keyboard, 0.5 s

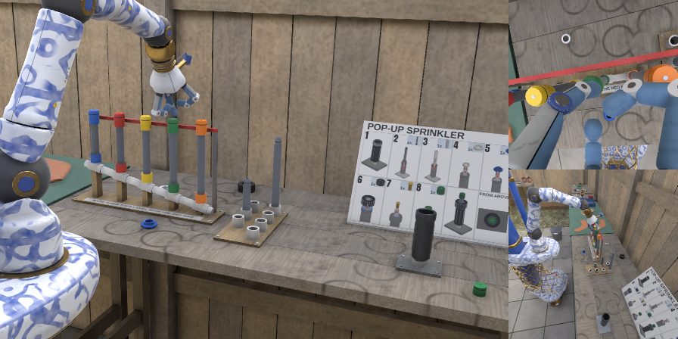R -206 291 1501, 10 87 49, 49 38 -78, 10, tips 0 1 147, 16 10 109, -16 9 108. Base. Camera 581, 1 28 96, 100 -3 0

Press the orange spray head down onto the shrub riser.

> d66 r5 s24 e2 x1
